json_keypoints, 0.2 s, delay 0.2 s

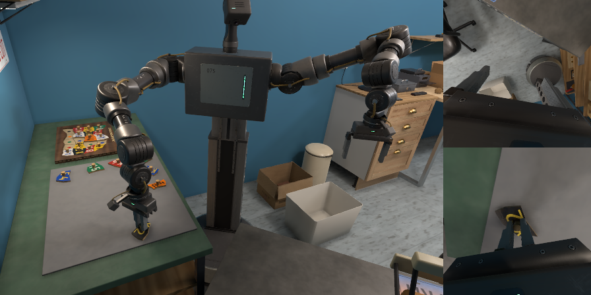R 608 -197 30, 0 0 -100, -37 -93 0, 15. L 360 523 256, 0 0 -100, 0 -100 0, 110. Base. Camera 1286 155 718, -88 -12 -46, -16 99 4
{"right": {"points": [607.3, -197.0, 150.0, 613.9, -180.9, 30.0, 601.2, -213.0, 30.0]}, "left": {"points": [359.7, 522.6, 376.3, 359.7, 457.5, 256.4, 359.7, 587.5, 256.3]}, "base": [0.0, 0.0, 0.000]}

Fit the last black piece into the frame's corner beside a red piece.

{"right": {"points": [594.9, -207.0, 191.4, 601.5, -193.4, 71.5, 589.1, -220.2, 71.4]}, "left": {"points": [359.7, 522.2, 376.7, 359.7, 457.2, 256.7, 359.6, 587.2, 256.7]}, "base": [0.0, -0.1, 0.000]}
